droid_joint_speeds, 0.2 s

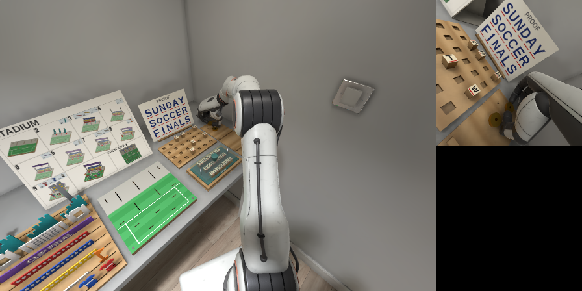R joints 20 40 75 27 50 -99, 788 -151 -1, 11 -13 -99, 78 62 0, 10, tips 25 44 154, 25 89 156, 9 61 97, -14 57 87, -30 57 78. Torso joints 370. Camera 18 124 637, 66 -27 -70, -38 -92 0

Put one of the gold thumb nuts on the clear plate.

[0.00, -0.03, -0.02, -0.05, 0.04, 0.03, 0.95, 0.000, 0.000, 0.000, 0.000, 0.000, 0.000, 0.000, 0.002, -0.016, 0.002, 0.003, -0.006, -0.004, 0.002, -0.014, 0.000]
